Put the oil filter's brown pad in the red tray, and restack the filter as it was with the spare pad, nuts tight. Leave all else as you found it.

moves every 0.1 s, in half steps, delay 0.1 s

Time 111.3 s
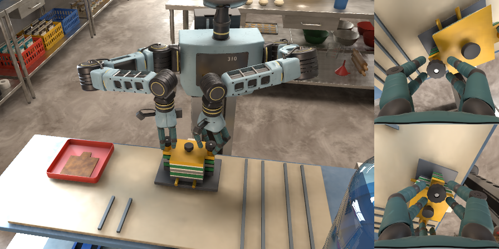C538 R478688464500600500472500596038t518473631i519527631m481527631r481473631e415648503 L515688458500600500413500549039t519527631i519472631m481473631r481527631e586628487

R502498502498340500500e502502498 L502500502500342500500e490472513
R502500502500340500500 L503500504500340500500
R502498502500340500500 L502498502500340500500
R502498502500340500500 L503498504500340500500
R502498502500342500500 L502498502500340500500
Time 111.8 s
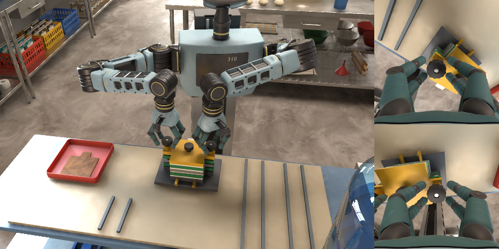C538 R478688464500600500401500516038t518473631i519527631m481527631r481473631e415649503 L515688458500600500418500443038t519527631i519472631m481473631r481527631e584623490

R503500504500342500500e498504500 L502498502500340498500
R501500504500340500500 L502498502500340498500
R501500504500340500500 L500498502500342500500
R500498502500340500500 L503500504500342500500e477468523
R502498502500340500500 L502498502500340500500
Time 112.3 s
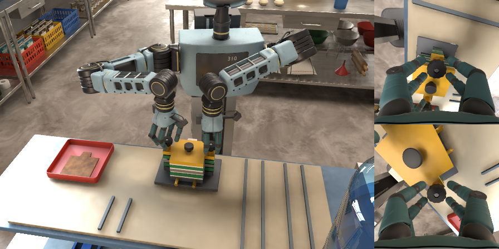C538 R478688464500600500442500418038t518473631i519527631m481527631r481473631e415650503 L515688458500600500516500401038t519527631i519472631m481473631r481527631e581616493

R502498502500340500500t500512500i500488500m500488500r500512500e502504498 L502498502500340500500t500489500i500512500m500512500r500488500
R502498502500340500500t500505499i500493498m500493498r500507498 L502498502500340500500
R502500502500368500500t500514495i500478492m500478492r500522492 L502498502500368500500t500497500i500503500m500503500r500497500
R502500502500416500500t500505500i500495500m500495500r500505500 L502498502500416500500t500492498i500513496m500512496r500488496
R502500502500460500500t500498501i500502501m500502501r500498501 L502498502500460500500t500484493i500526488m500525488r500475488
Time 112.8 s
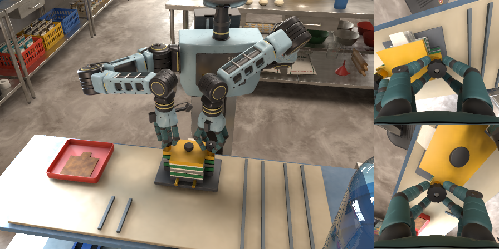C538 R478688464500600500546500411019t518482630i519517629m481517630r481484629e415651502 L515688458500600500595500469021t519518631i519481631m481482631r481519631e576610498

Rt500508497i500485495m500486495r500514495 Lt500474487i500537477m500537477r500463477
Rt500520490i500469483m500470483r500530483 Li500534479m500534479r500466479
Rt500525487i500462476m500463476r500536476 Lt499479489i500532480m500531481r500468481
R503498504500508500500t500523488i500465477m500466477r500535477 L503496504498508500500t499481491i500530482m500529483r500470483
R503498504500548500500m500467478r500534478 L503496504498548500500t499482492i500529483m500528484r500471484
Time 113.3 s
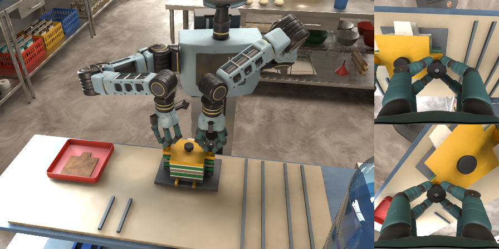C538 R478688464500600500561500421013t519485629i519514629m481513629r481486629e415651502 L515688458500600500599500486012t520514629i519486630m481487629r481514629e575609499

R503498504500594500500t499521489e502494500 L503498504500594500500
R503498504500632500500 L503498504500632500500i500528484m500527485r500472484
R503498504500650500500i500466478 L503498504500650500500t498483492m500526486r500472485
R503498504500658500500 L503498504500658500500i500527485r500473485
R503498504500660500500e502492500 L503498504500660500500
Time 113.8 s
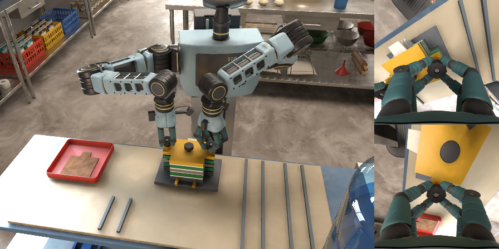C538 R478688464500600500504500400012t520486629i519514629m481513629r481486629e415651502 L515688458500600500573500431012t520514629i519486630m481487629r481514630e579613496

R503498504500660500500 L502498502500660500500
R502498502500660500500 L502498502500660500500e513530480
R502498502500660500500 L502498502500660500500
R502498502500660500500 L502498502500660500500
R502498502500660500500 L502498502500660500500
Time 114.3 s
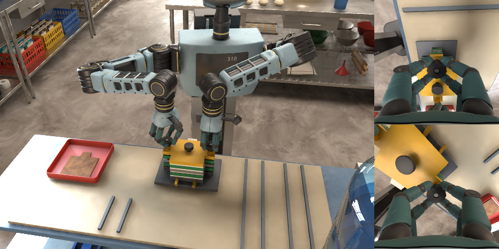C538 R478688464500600500412500453012t520486629i519514629m481513629r481486629e415649503 L515688458500600500469500405012t519514629i519486630m481487630r481514630e583619491

R502498502500660500500e502492500 L502498502500658502500
R502498502500660500500 L502498502500658502500
R502498500500660500500 L500498502500660502500e507526489
R502498500500660500500 L500498502500660500500
R502498500500660502500 L500498502500660500500
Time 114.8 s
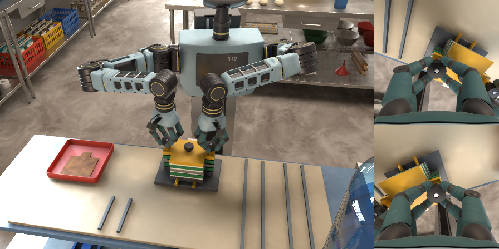C538 R478688464500600500419500559012t520486629i519514629m481513629r481486629e414648503 L515688458500600500401500486012t519514629i519486630m481486630r481514630e585626488

R500498500500660502500e500490500 L500498502500660500500
R500498500500660502500 L500498502500660502500
R500498500498660500500t498520490i501466477m501467478r501534478 L500498502500660502500
R500498502498660500500 L500498502500660502500t499484493m501526486r501474486
R500498502498660500500 L501498504500660500500
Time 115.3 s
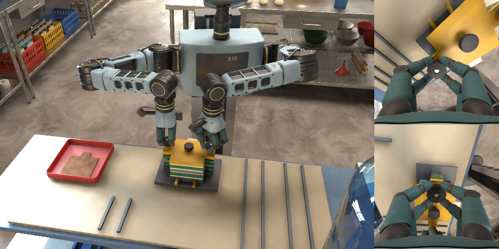C538 R479688464500600500518500598012t519486629i519514629m481513629r481486629e415647503 L515688458500600500444500583012t519514629i519486630m481486630r481514630e586631486

R500498502500660500500 L501498504500660500500e501516496
R500498502500660500500 L501498504500660500500
R500498502500652500500t499516493i501473485m501474485r501527485e502490500 L501498504500652500500t499488495i501521490m501520490r501480490
R500498502500614500500t500506498i500490496m500490496r500510496 L501498504500612500500t500496498i500507497m500507497r500493497
R500496502500558500500t500499500i500501500m500501500r500499500 L501498504500558500500t500501500i500499500m500499500r500501500
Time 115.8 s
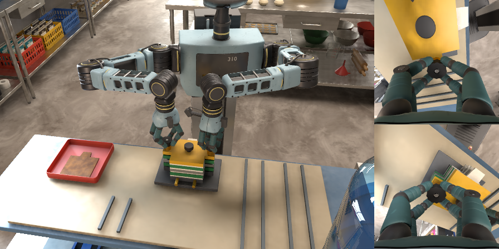C538 R479688464500600500596500528012t519485629i519514629m481513629r481486629e414646503 L515688458500600500550500587013t519514629i519486630m481486630r481514630e587635485

R501498504500478500500t500497500i500503500m500503500r500497500 L501498504500478500500t500503500i500497500m500497500r500503500
R501498504500410500500t500495500i500504500m500504500r500495500 L501498504500412500500t500505500i500496500m500495500r500504500
R501498504500366500500t499490501i500509501m500511501r500490501 L501498504500366500500t499510501i500490501m500489501r500510501
R501498504500348500500t499490502i500510501m500513501r500489501 L503498504500348500500t499510501i500488501m500488501r500511501
R502498502500342500500t499495501i500507501m500511501r500493501e503502496 L502498502500342500500t499506501i500492501m500492501e499478506
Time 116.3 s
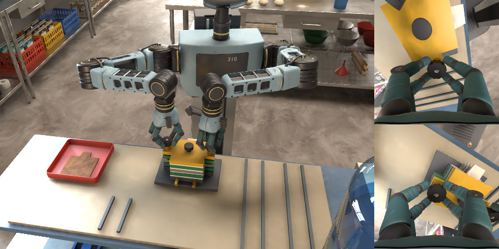C538 R478688464500600500592500539026t519479629i519521630m481519630r481480630e414646504 L515688458500600500539500592025t519521630i519480630m481479630r481520630e586635485

R502498502500340500500m500504501 L504500501500340500500i500497500m500497500r500503500
R504500501500340500500i500501500 L502500502498340500500
R502500502498340500500m500498500 L502500502498340500500m500501500
R502498502498340500500t500499501 L502498502498340500500
R500498502498340500500m500499500 L502498502500340500500e493474511
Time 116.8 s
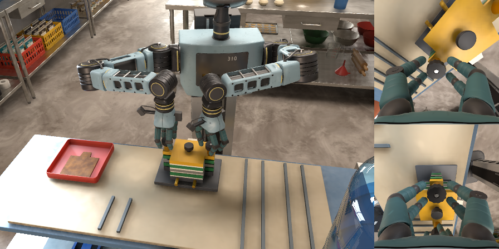C538 R478688464500600501505499600037t518474630i519527631m481528631r481473631e414647503 L515688458500600500434500575039t519527631i519473631m481472631r481527631e586630486

R503498504500342500500e502502498 L503498504500340500500
R503498504500342500500 L502498502500340500500
R503498504500340500500 L502498502498340500500
R500498502498340500500 L502498502498340500500
R502500502498340500500 L503498504500340500500
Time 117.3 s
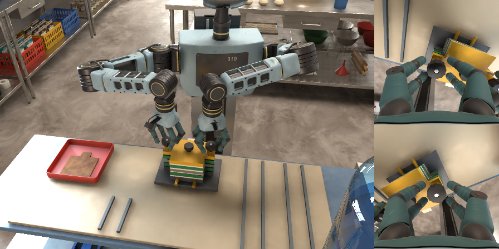C538 R478688464500600501412500548038t518472631i519527631m481527631r481473631e415648503 L515688458500600500404500473038t519527631i519473631m481473631r481527631e585625489

R502500502500340500500e500502498 L503498504500340500500e486470516
R502500502500340500500 L502498502500342500500
R500498502500340500500 L502498502500342500500
R500498502500340500500 L502498502500340500500
R502498502500340500500 L500498502500340500500
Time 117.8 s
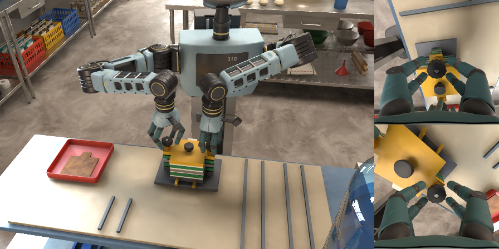C538 R478688464500600500419500442038t518472631i519527631m481527631r481473631e415649503 L515688458500600500482500402038t519527631i519473631m481473631r481527631e583619492

R502498502500342500500 L502498502500340500500
R502498502500342500500t500507500i500494500m500494500r500505500e502502498 L502498502500340500500t500495500i500506500m500506500r500495500e473466526
R503498504500340500500t500513500i500488500m500488500r500511500 L503498504500340500500t500488500i500512500m500512500r500489500
R503498504500348500500i500488500m500489500r500511500 L503498504500350500500t500489500i500512500r500489500
R503500504500390500500t500508497i500489497m500488496r500511497 L502498502500390500500t500497499i500506499m500506499r500494499
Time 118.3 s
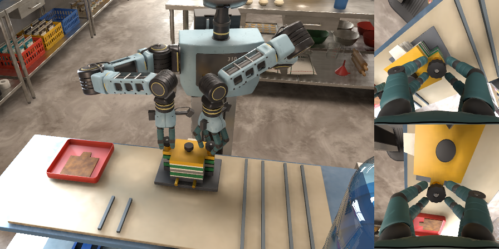C538 R478688464500600500517500401027t518479632i519522631m481522631r481477631e415651502 L515688458500600500581500441028t519522631i519478631m481478631r481523631e578612496

R502500502500438500500t500514493i500479490m500478489r500522490 Lt500490495i500518492m500518492r500482493
Rt500517491i500474486m500473485r500526486 Lt500480490i500530483m500532482r500469483
Rt500510496i500484493m500483493r500516494 Lt500477488i500533479m500534478r500466479
Rt499511495i500482491m500481491r500518492 Lt500477488i500533478m500534478
Rt499512495i500481491m500480491 L503496504t499483492i500526485m500527485r500474485
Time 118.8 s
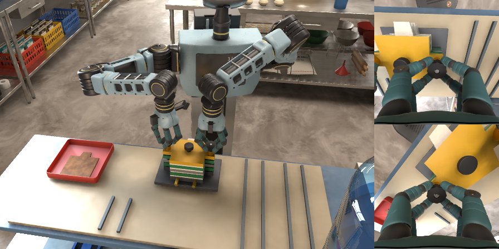C538 R478689464500600500561500421013t519486629i519515629m481515629r481485629e415651502 L515689458500600500599500486012t519515629i519486629m481486629r481515629e576610499

R500496502500526500500r500519491 L503496504500526500500t499486494i500523488m500523488r500478488
R500496502500572500500 L503496504500570500500
R500496502500616500500m500480490e502494500 L503496504500614500500r500477488
R502496502500644500500t499515494i500477489m500476488r500522489 L503496504500642500500
R502496502500656500500t499517492i500474486m500473485r500525486 L503498504500654500500t499483493i500527485m500527485r500473485
